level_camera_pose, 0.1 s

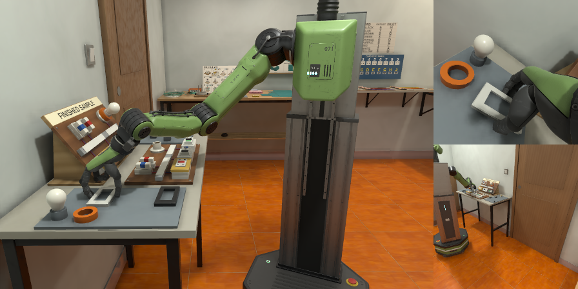R -322 377 805, 0 100 0, -100 0 0, 59, tips 15 9 124, 24 81 125, 6 85 125, -10 40 66. Base. Camera 1200, 0 28 96, 100 1 0
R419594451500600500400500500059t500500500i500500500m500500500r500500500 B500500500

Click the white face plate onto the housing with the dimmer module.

R420595451500600500400500500043t500504500i500499500m500495500
